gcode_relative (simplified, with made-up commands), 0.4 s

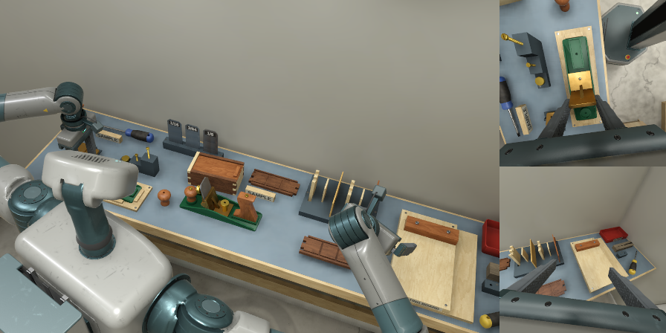R 565 -413 237, 72 -16 -67, -21 -98 0, 128. L 350 457 83, -1 1 -100, -96 -28 0, 59. Base. Camera -244 -535 1200, 58 38 -72, 59 -81 4

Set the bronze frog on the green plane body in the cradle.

T2 G91 G1 X-0.3 Y-0.3 Z-9.6 A0.0 B0.0 C0.0 S49.2
